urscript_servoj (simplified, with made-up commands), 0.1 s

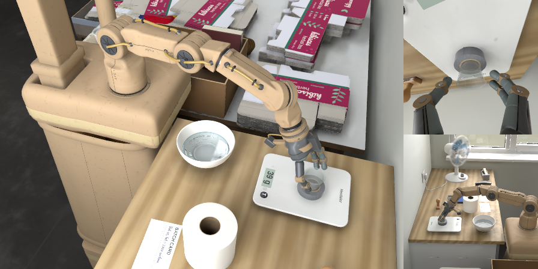R joints 15 73 33 -11 51 -105, 596 -135 70, 49 -10 -87, 24 97 2, 63, tips 0 -39 122, 10 38 123, -10 38 123. Torso joints 515. Camera 525 -734 764, -23 66 -71, 95 32 -1
servoj([0.2601, 1.2807, 0.5729, -0.1910, 0.8902, -1.8400])
rq_move(103)
set_thumb([0.000, -0.039, 0.122])
set_index([0.010, 0.038, 0.123])
set_middle([-0.010, 0.038, 0.123])
set_torso([0.515])

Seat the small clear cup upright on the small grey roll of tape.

rq_move(102)
set_thumb([0.000, -0.040, 0.122])
set_index([0.010, 0.039, 0.123])
set_middle([-0.010, 0.039, 0.123])
